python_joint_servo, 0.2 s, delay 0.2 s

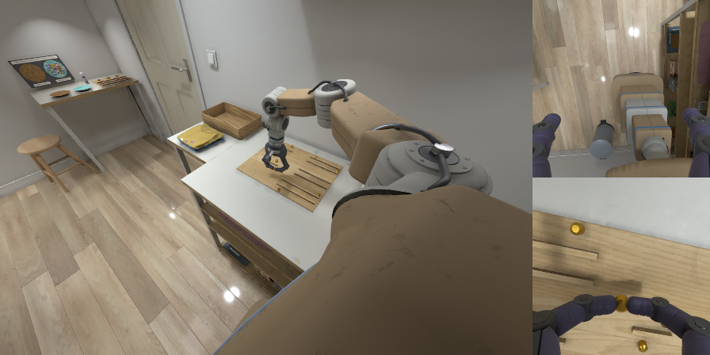R joints 87 54 -104 57 -74 7 82, 415 -534 46, 0 -1 -100, 98 21 0, 8, tips 0 -12 129, 0 13 130. L joints 156 0 -136 82 -59 70 -106, 384 142 410, 0 0 -100, 0 -100 0, 126, tips 0 75 146, 0 -74 147. Torso joints 512. Base. Head -50 45. Camera 73 -65 583, 45 -54 -71, -77 -64 0
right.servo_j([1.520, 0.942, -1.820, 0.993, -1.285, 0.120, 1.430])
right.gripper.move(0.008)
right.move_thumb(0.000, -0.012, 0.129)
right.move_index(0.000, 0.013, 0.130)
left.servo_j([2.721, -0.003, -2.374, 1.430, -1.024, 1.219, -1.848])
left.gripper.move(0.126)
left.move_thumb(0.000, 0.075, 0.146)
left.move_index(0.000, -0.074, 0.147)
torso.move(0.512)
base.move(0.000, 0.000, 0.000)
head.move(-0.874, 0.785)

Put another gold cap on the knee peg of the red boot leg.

right.servo_j([1.477, 1.326, -1.732, 1.551, -1.300, -0.023, 1.558])
right.gripper.move(0.000)
right.move_thumb(0.000, 0.000, 0.121)
right.move_index(0.000, -0.006, 0.117)
left.servo_j([2.720, -0.003, -2.377, 1.429, -1.023, 1.219, -1.850])
head.move(-0.871, 0.785)
